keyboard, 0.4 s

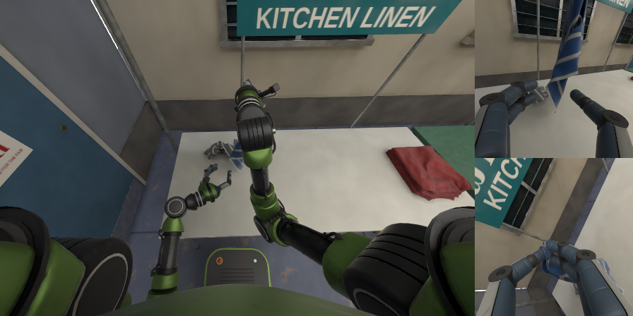R 69 325 484, 29 45 84, 52 66 -54, 0, tips 0 -17 142, 12 -4 144, -12 -4 143. L -68 608 356, 39 15 91, 92 0 -39, 50, tips 0 34 146, 12 -33 146, -12 -33 147. Base. Head 0 55. Camera 1678, 0 82 57, 100 0 0

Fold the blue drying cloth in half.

R> d11 f52 s19 k3 L> a35 f7 s18 k10 q3 j4
